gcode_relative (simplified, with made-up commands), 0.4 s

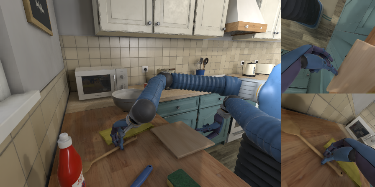R 863 -238 18, 7 -8 -99, 42 -90 11, 12, tips 14 33 144, 22 60 142, 5 59 142, -11 57 138. L 433 -218 -8, 89 -33 -33, 31 -11 94, 30, tips 15 -19 145, 24 -64 143, 7 -64 142, -9 -32 70. Camera 961 269 416, -35 -89 -29, -93 37 -1

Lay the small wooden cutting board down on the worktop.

T1 G91 G1 X0.1 Y-1.3 Z4.5 A0.0 B0.0 C-0.1 S24.4
T1 M100 (thumb) 0.1 -10.1 0.1
T1 M100 (index) 0.1 6.9 -0.1
T1 M100 (middle) 0.0 7.3 0.1
T1 M100 (ring) -0.1 6.6 0.1
T2 G91 G1 X37.3 Y2.0 Z-2.0 A0.0 B0.0 C-0.1 S29.7
T2 M100 (ring) 0.0 0.0 1.2
